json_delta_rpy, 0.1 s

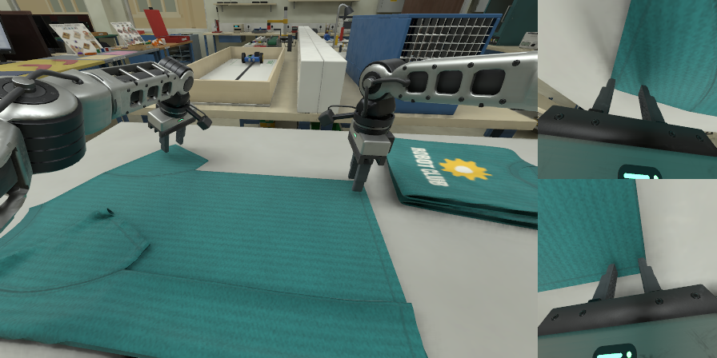R 554 -144 828, 1 0 -100, 100 -1 1, 36. L 675 336 833, 24 37 -90, -89 45 -5, 40. Base. Head 6 36. Camera 127 9 1123, 81 8 -58, 10 -100 0

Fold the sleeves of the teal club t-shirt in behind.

{"right": {"position": {"x": -0.8, "y": 0.1, "z": -1.5}}, "left": {"position": {"x": -0.1, "y": -0.4, "z": -2.1}, "rotation": {"roll": 0.8, "pitch": 0.5, "yaw": -2.1}}}
